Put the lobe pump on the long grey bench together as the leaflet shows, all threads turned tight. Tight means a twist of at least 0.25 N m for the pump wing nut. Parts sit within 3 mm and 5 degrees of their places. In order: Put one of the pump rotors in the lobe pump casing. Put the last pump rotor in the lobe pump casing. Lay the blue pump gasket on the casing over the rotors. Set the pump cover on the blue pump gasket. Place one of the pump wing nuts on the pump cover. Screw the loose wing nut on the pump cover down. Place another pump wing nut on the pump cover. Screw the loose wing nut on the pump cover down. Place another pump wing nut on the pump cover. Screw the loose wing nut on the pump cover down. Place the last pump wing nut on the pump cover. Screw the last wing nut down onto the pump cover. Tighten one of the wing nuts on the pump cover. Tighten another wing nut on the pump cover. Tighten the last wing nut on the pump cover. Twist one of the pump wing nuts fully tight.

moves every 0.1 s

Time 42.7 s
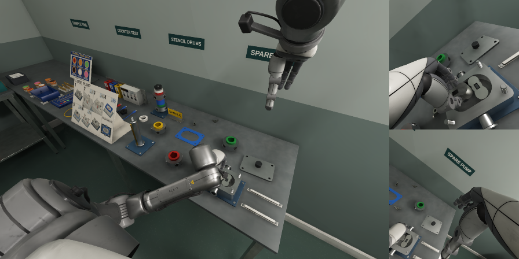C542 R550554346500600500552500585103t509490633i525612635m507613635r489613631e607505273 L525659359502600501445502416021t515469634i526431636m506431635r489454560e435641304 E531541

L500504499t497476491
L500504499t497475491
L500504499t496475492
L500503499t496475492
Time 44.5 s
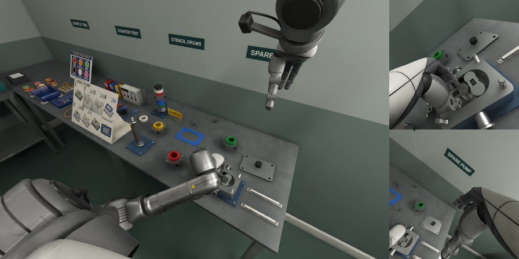C542 R550554346500600500552500585103t509490633i525612635m507613635r489613631e608505273 L526665359502600502445503416025t515472634i526430636m508431635r489454560e434642302 E531541

Li500499500m500498500
Lt500501500i500497500m500496500
Lt499503500i500496500m500494500
Lm500494501
Lt500501500m500494501
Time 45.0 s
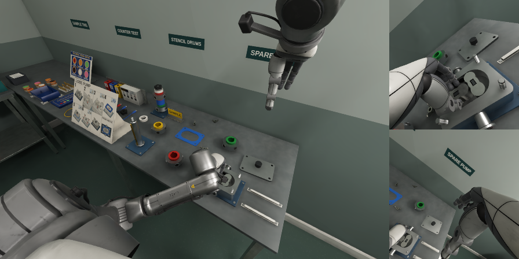C542 R550554346500600500552500585103t509490633i525612635m507613635r489613631e608505273 L526665359502600502445503416031t515474633i526426636m508428634r489454560e434642302 E531541

Lm500494501
hold
Lm500494502
hold
Lm501494502
L500499499
L500489499m501493502
L500477500
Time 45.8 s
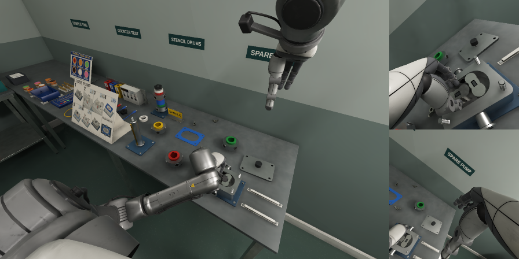C542 R550554346500600500552500585103t509490633i525612635m507613635r489613631e608505273 L525662359502600502445503416034t515474633i526425636m508421636r489454560e434642302 E531541

L500467500i500499500m499499501r500501502e506493517
L500461498t500500501m499504500r500501506e508491520
L500462498m499504499r500503507
L500468498m499503499r500502507
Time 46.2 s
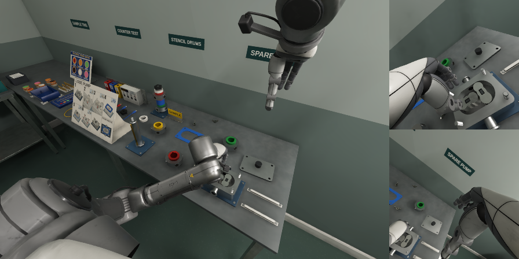C542 R550554346500600500552500585103t509490633i525612635m507613635r489613631e607505273 L525649359503600502445503416034t514474634i526424636m507424636r489456566e437639309 E531541

L501480499r500501505
Li499501500
Lr500500502
hold
L500499498
Lt500503501i500495501m500503498
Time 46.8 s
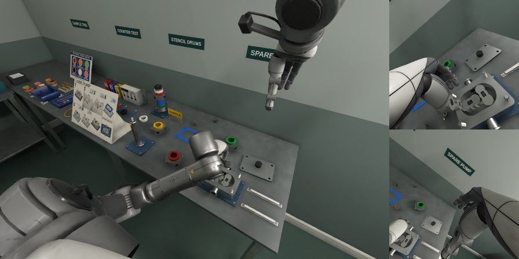C542 R550554346500600500552500585103t509490633i525612635m507613635r489613631e607505273 L525644359502600501445502416033t514474634i525425636m507425636r489457571e439638311 E531541

Lt498513502i498483503m499517487
Lt496524501i495473501m499528466
Lt496526499i493471497m500523456
Lt497523497i494481496m501507466
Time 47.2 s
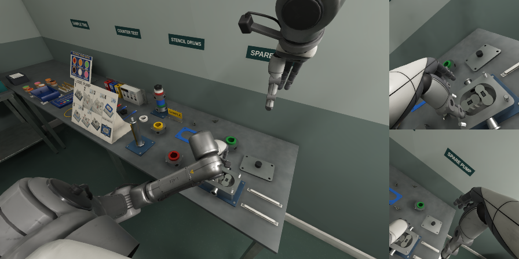C542 R550554346500600500552500585103t509490633i525612635m507613635r489613631e607505273 L525644359502600501445502416055t511497636i520397637m506453601r489457571e439638311 E531541

Li496491497m501501484
Li498497499m501501493
Lm500501495
hold
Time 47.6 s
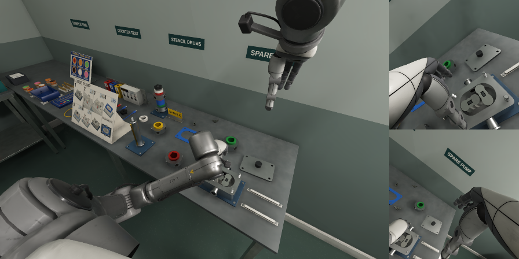C542 R550554346500600500552500585103t509490633i525612635m507613635r489613631e607505273 L525644359502600501445502416073t509510633i516388634m507454583r489457571e439638311 E531541

L496500506t501495500i500508501
L489502519t501491501i500512501
L482504531t502489501i500511501
L476505540499499499500t502490500i500509500
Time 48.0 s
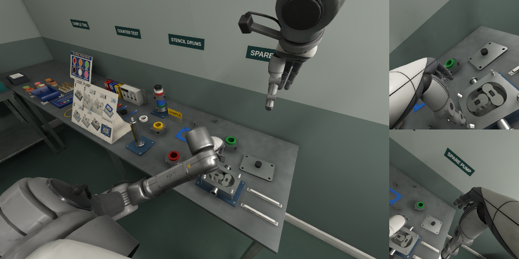C542 R550554346500600500552500585103t509490633i525612635m507613635r489613631e607505273 L521645366502600501445502416059t510501634i516399635m506453581r489457571e435637313 E531541

L474506544t502490498i500509497
L474506545499500499500t502490495i500510494
L474505544t503490492i500509491
L475505544500499499500t503490490i500509491
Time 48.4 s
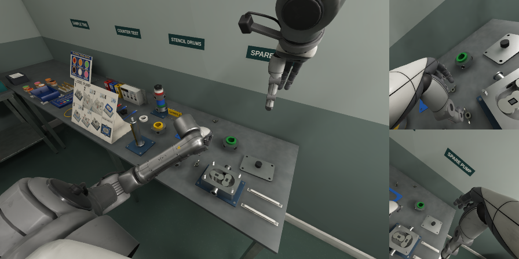C542 R550554346500600500552500585103t509490633i525612635m507613635r489613631e608505273 L510648385503600499446501416038t513487629i517413629m506453581r489457571e428631318 E531541

L475505544500499499500t502490493i500509494
L474506544t502491497i501510498
L474506545500499499500t501493499i500504499
L474506545i501504500
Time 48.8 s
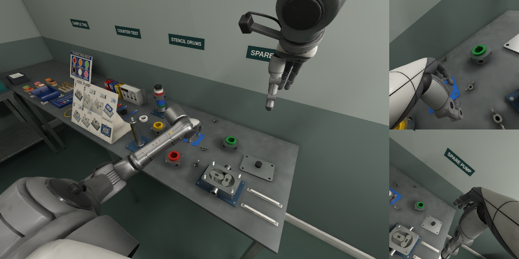C542 R550554346500600500552500585103t509490633i525612635m507613635r489613631e608505273 L500651405505600497446500416021t515476622i517424624m506453580r489457571e424625324 E531541

L474506544t500497500
L475505543500500499500t499504502i501505499m500500499r500500499
L478504538t500501500i500501500m500499500r500499500
L483503530t500498499i499501500r500499500
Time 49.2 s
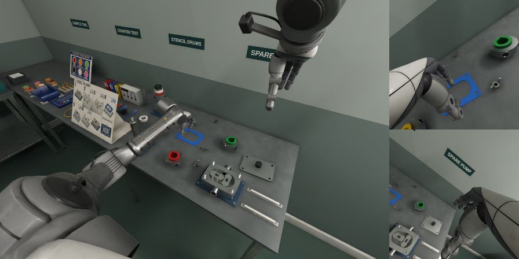C542 R550554346500600500552500585103t509490633i525612635m507613635r489613631e608505272 L489654423506600496446500416019t515476623i518427623m506453580r489456571e424618332 E531541

L489501518501499500500t501491498i500505499m500500499r500500499
L495500507t500498500i500499500m500501500r500501500
Lt500500501m500500501
Lm500500501r500500501
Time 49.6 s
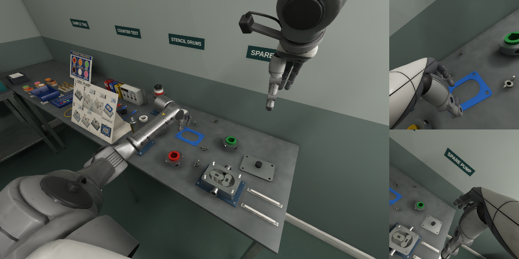C542 R550554345500600500552500585103t509490633i525612635m507613635r489613631e608505272 L486655429506600497447500415015t516472622i518427623m507453580r489457571e425616334 E531541

Lt500501500
hold
L501501498
L501511498
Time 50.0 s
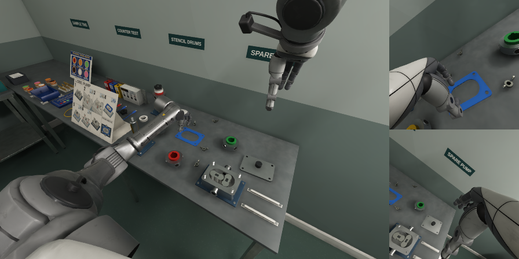C542 R550554346500600500552500585103t509490633i525612635m507613635r489613631e608505272 L486656429506600497447501415017t516473622i518426623m507453580r489457572e425616334 E531541

L501523498
L501531498
L500534499
L500535499
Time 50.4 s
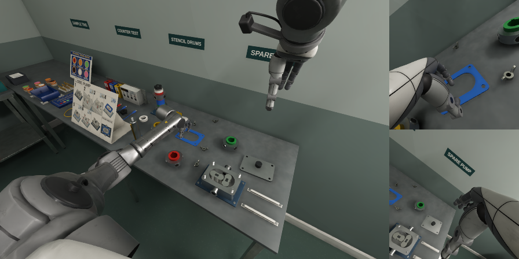C542 R550554346500600500552500585103t509490633i525612635m507613635r489613631e608505272 L486670429506600496447500415017t516473622i518426623m507453580r489457572e428620332 E531541

L500533498
L500526498
L500518498
L500508498
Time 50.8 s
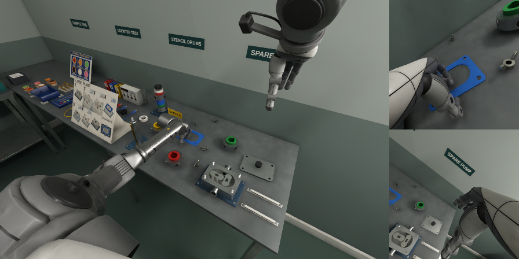C542 R550554345500600500552500585103t509490633i525612635m507613635r489613631e608505272 L486680428506600496447500415017t516473622i518426623m507453580r489457572e431622330 E531541

hold
L501500498i500500501
hold
Lt500498500i499501501
Lt501495500i500504500
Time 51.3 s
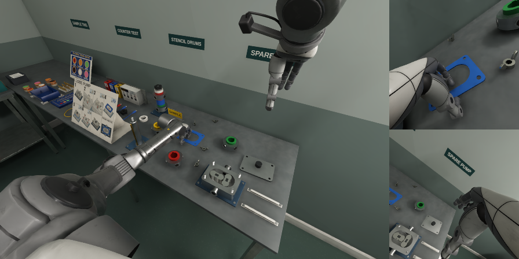C542 R550554346500600500552500585103t509490633i525612635m507613635r489613631e608505273 L486680429506600497447501415015t516472622i517427623m507453580r489457572e431622330 E531541

Li501505500
Lt501495500
Lt501495500i501504500
Li500504501
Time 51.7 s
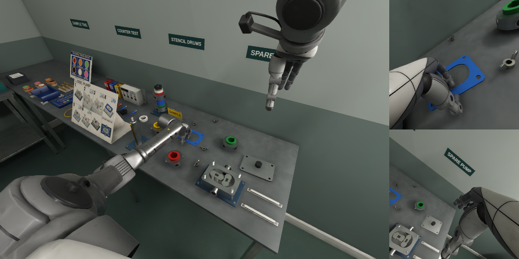C542 R550554346500600500552500585103t509490633i525612635m507613635r489613631e608505273 L486680429506600497447501415006t517465622i519432623m507453580r489457572e431623330 E531541

Lt501495500i500504501
Lt500499500i500504501
Lt500497499i500502499
Lt500495498i500504498m500500498r500500498
Lt501494498i501505498m500500497r500500497
Lm500500497r500500497
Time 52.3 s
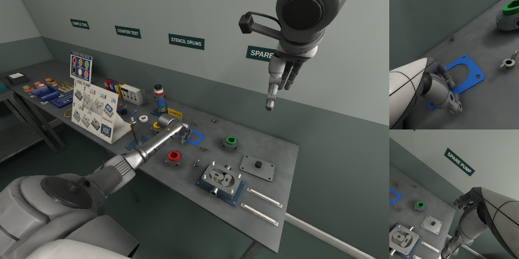C542 R550554346500600500552500585103t509490633i525612635m507613635r489613631e608505273 L486680429506600497447501415004t517464622i518434623m507453578r489456570e431623330 E531541

Lm500500497r500499497
hold
hold
L500499498
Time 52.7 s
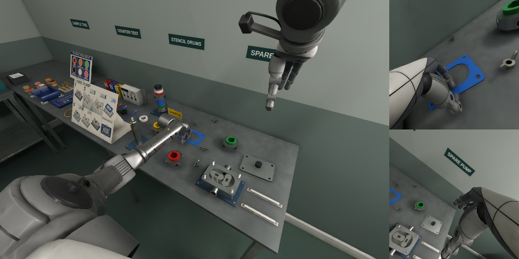C542 R550554346500600500552500585103t509490633i525612635m507613635r489613631e608505273 L486680429506600497447501415004t517464622i519434623m507453576r489455567e431623330 E531541

hold
L500498498
L500497498
Lt501492498i501506498m500499498r500500499
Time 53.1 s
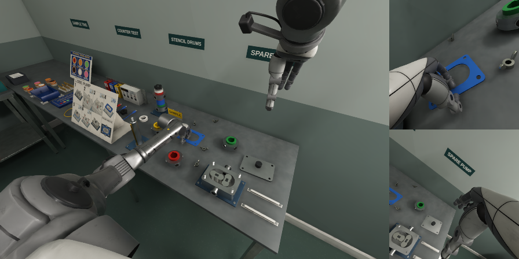C542 R550554346500600500552500585103t509490633i525612635m507613635r489613631e608505273 L486680428506600497447500415004t517464622i519434624m507453575r489455567e431622330 E531541

L500497499
Lt501491497i501508497m500499497r500500498
Lt501490496i501509496r500499498
Lt501489496i501510495m500500498r500499498
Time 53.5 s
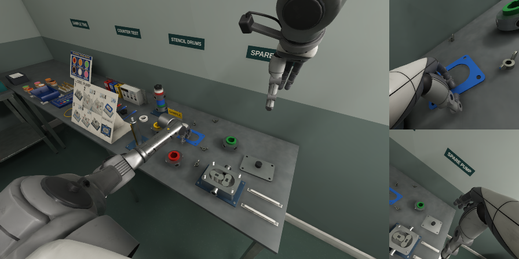C542 R550554346500600500552500585103t509490633i525612635m507613635r489613631e608505273 L486680428506600497447500415004t517464623i519434624m507452572r489455564e431622330 E531541

hold
Lt501488496i502512495m500500498r500500498
L501496498t501487495i502513494
L501494498t501486495m500499498r500499498
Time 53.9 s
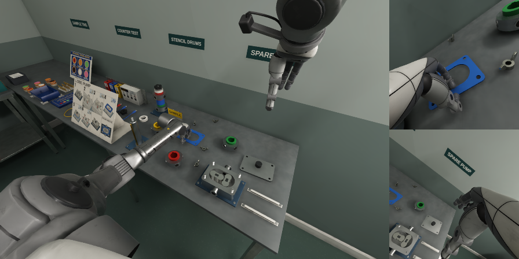C542 R550554346500600500552500585103t509490633i525612635m507613635r489613631e608505272 L486679428506600497447500415004t517464623i518434624m507452570r489455562e431622330 E531541

L500491499t501486495m500499498r500499498
L500486499t501486495
L500475499t501486494
L500465498t501486495i503514493
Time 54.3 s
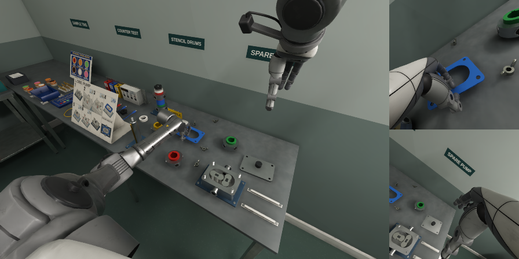C542 R550554345500600500552500585103t509490633i525612635m507613635r489613631e608505272 L486672428506600497447501415005t517463623i518433624m507451568r489454561e429621330 E531541

L500455498t501486495
L500449498t501487495
L500446499t501487495m500500499
L501445499t501487495
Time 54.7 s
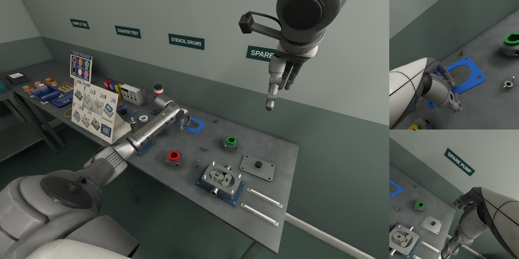C542 R550554345500600500552500585103t509490633i525612635m507613635r489613631e608505272 L486651428506600497447501415004t517463623i519433624m507451568r489454561e425616334 E531541

L501445499t501487495
L501445498t501487495
L503446494t501487495
L506450487t501487495
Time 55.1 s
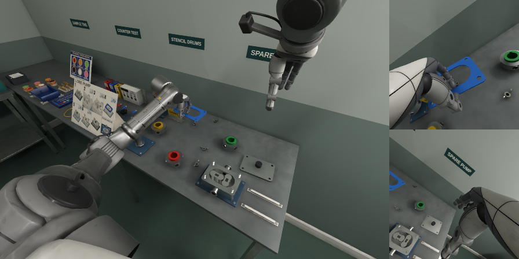C542 R550554345500600500552500585103t509490633i525612635m507613635r489613631e608505272 L487629427506600497447501415004t517463623i519433624m507451567r489454561e422609339 E531541

L511464474t501487495
L517482461500500499500t501487495
L521501454500500498500t501487495
L522513452500500498500t501487495
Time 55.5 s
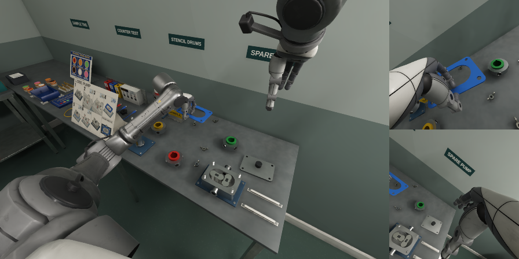C542 R550554345500600500552500585103t509490633i525612635m507613635r489613631e608505273 L494624412508600498448502415004t517463623i519433624m507451567r489454561e420611336 E531541

L521519453500500499500t501487495
L521520453500500499500t501487495
L522521453500500499500t501487495
L521520453501500499500t501487495
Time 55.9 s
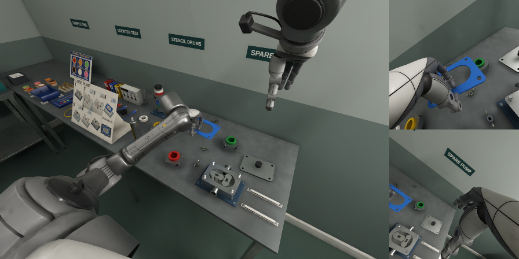C542 R550554346500600500552500585103t509490633i525612635m507613635r489613631e608505273 L503633392509600499448504415004t517463623i519433624m507451567r489454561e420622326 E531541

L521519454501500498500t501487495
L521519454t501487495
L521519454500500499500
L521520454500500499500
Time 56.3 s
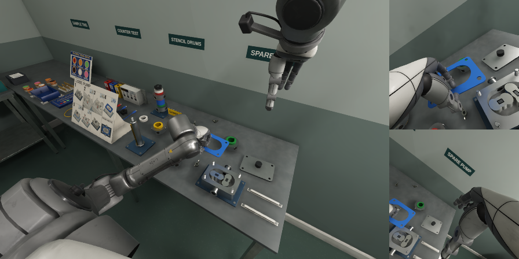C542 R550554346500600500552500585103t509490633i525612635m507613635r489613631e608505273 L512641373511599501449506414004t517463623i519433624m507451567r489454561e423631316 E531541

L520519454500500499500
L520519454500500499500
L520519455501500499500
L519518457501500499500
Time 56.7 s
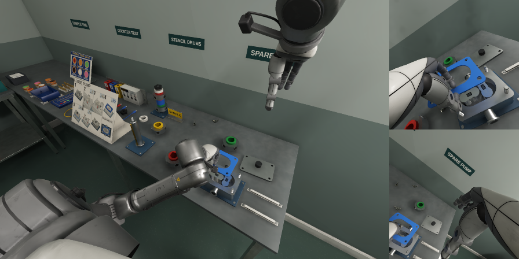C542 R550554346500600500552500585103t509490633i525612635m507613635r489613631e608505273 L519648357512599501449508414004t517463623i519433624m507451567r489454561e427640303 E531541

L516514464
L512510473500500499500
L507506485
L502502494
